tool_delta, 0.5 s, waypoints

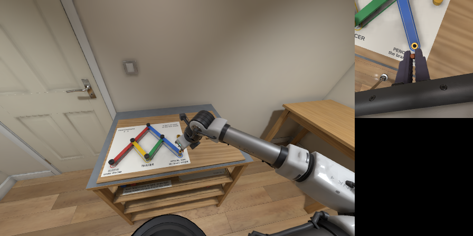R 27 451 363, -24 91 34, 75 -5 66, 7. Base. Camera 1372, 0 62 79, 100 0 0

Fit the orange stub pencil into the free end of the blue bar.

R516499509498502499493 B500500500
